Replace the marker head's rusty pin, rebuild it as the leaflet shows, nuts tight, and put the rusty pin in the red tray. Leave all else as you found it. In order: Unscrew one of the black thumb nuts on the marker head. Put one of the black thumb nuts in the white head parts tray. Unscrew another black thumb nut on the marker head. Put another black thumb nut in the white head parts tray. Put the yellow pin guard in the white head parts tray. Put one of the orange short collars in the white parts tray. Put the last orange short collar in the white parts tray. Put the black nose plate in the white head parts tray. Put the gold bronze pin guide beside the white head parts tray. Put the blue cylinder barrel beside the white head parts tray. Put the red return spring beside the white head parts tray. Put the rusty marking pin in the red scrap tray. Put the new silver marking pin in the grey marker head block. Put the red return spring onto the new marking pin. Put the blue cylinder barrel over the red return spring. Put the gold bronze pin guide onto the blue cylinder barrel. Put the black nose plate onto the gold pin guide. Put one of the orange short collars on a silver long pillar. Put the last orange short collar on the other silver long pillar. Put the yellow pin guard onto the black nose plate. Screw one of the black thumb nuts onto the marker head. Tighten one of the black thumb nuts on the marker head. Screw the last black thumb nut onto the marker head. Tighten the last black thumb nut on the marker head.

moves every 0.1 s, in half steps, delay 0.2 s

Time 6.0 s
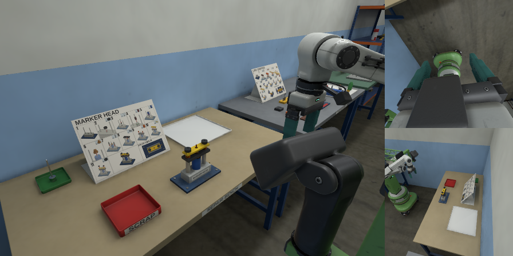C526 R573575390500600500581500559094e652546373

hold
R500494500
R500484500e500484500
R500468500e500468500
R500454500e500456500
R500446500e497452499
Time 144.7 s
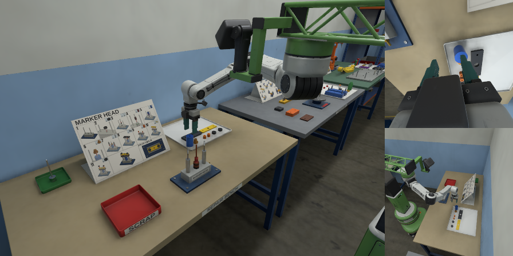C526 R498634513500600500433500574054e576548536

R511458397e472474491
R512462394e461474487
R512466394e459482487
R511468392e451484484
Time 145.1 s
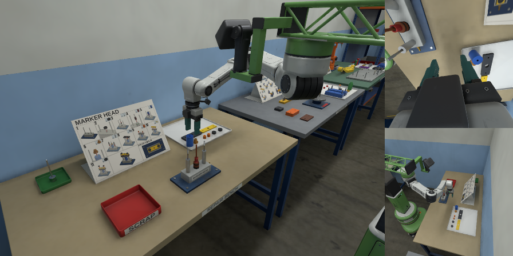C526 R500626491500600500433500574054e571543534

R510478395e446490482
R511486401e443496479
R511502421e446508478
R506522449e464520488
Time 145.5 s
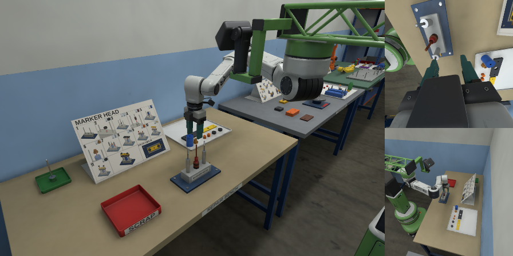C526 R503621470500600500433500574054e560541530

R501542478e481532496
R501560493e488544499
R502570499e494550501
R500572500
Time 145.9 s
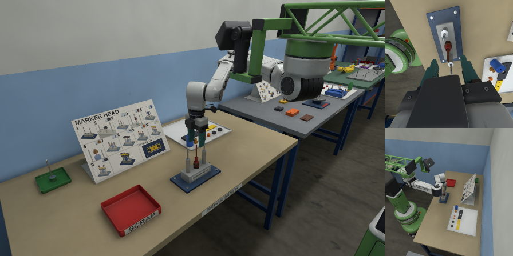C526 R503627463500600500433500574054e554547528

R500564500
R500550500
R500532500
R500514500
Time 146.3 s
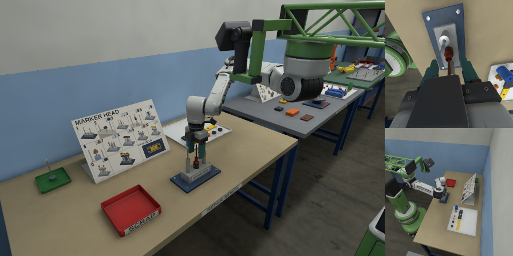C526 R503642463500600500433500574054e553557528

hold
hold
R502500499500500500460
R502500499500500500460
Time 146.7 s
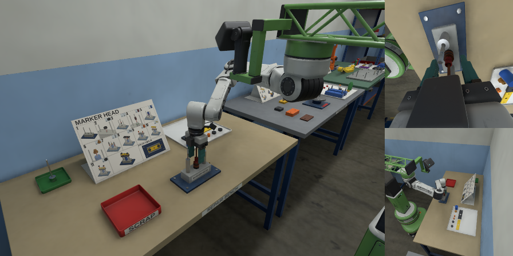C526 R503644463500600500433500574054e553559528

R500498500500500500460
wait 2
R500500500500500500460
R500500500500500500461
hold
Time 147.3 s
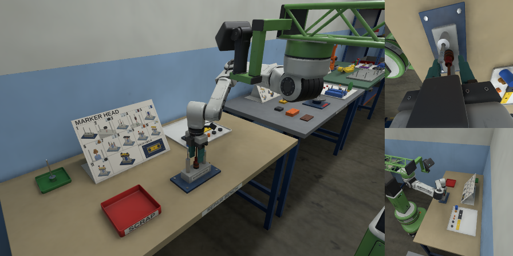C526 R503644463500600500433500574035e553559528

hold
hold
R502496499
R502482499
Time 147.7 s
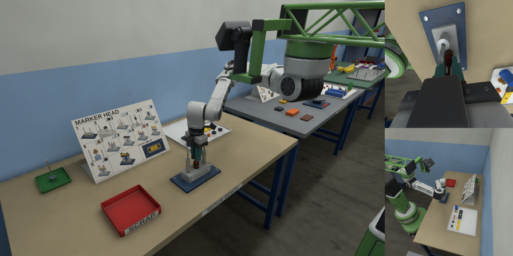C526 R503644463500600500433500574016e553559528

R500462500
R500444500e502456504
R500432500
R500426500
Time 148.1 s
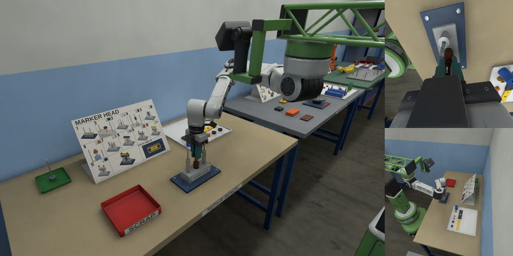C526 R503637463500600500433500574016e553554528

R500428500
R500434500e509452500
R502444504e510454498
R502466523
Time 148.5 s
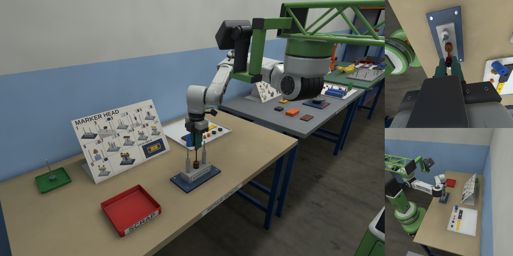C526 R503622463500600500433500574016e555543529

R505486550
R507504580
R511516598
R510526607e573508522
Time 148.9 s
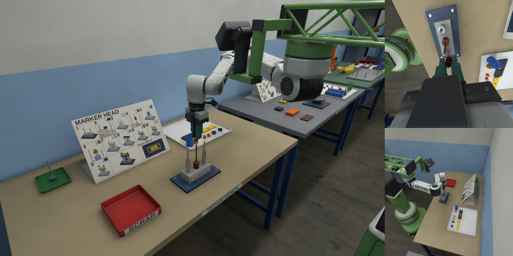C526 R504618470500600500433500574016e564539532

R511530609e566508516
R510532607e564514515
R511536604e556520512
R511538604e550516509
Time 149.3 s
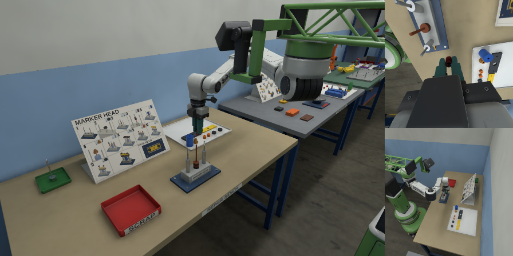C526 R506623493501600499433501574016e579542536

R511540604
R511544603
R510548601
R510554596
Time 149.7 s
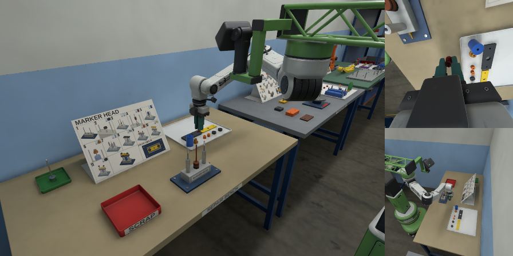C526 R509632515500600499433501574016e588547537

R508558593e510532502
R509566588
R507572580
R505580557
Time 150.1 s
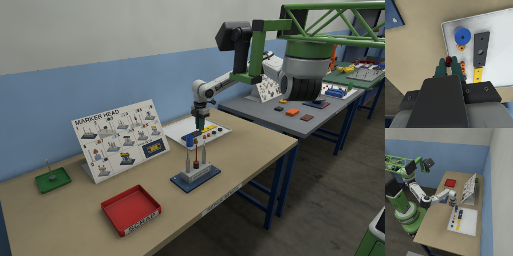C526 R511646537500600499433501574016e590554538

R504578533e485548496
R501562513
R499538503
R500518500
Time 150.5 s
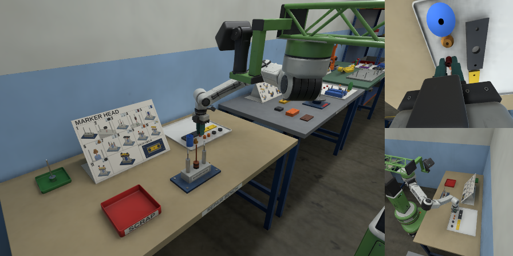C526 R512661546500600499433501574016e588564537

hold
R499500498
hold
hold
R499500498500500500517
